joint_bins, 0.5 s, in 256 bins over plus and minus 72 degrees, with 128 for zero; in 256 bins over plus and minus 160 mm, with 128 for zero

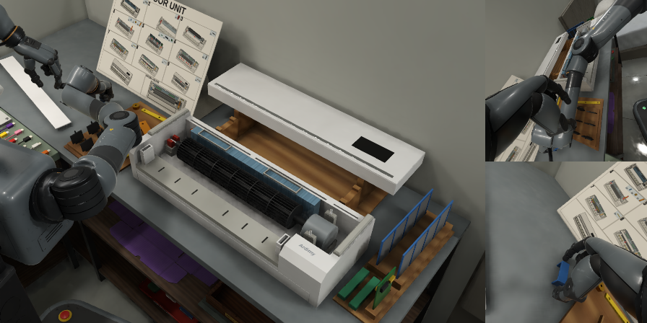R joints 82 4 -82 58 48 -60 69, 658 194 27, 2 0 -100, 97 23 2, 39, tips 17 9 124, 27 84 125, 6 44 75, -13 40 67. L joints 68 96 -27 135 127 -68 0, 404 128 310, 1 0 -100, -42 91 -1, 18, tips 17 -22 124, 26 -70 125, 6 -44 75, -13 -40 66. Torso joints 555. Base. Camera -474 -869 1165, 66 30 -69, 41 -91 0

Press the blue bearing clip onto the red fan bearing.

128 128 128 128 128 128 128 75 128 133 128 127 122 128 128 128 128 128 128 128 128 128 128 128 128 128 128 49 128 128 128 128 128 128 128 128 128 128 128 128 128 128 128 128
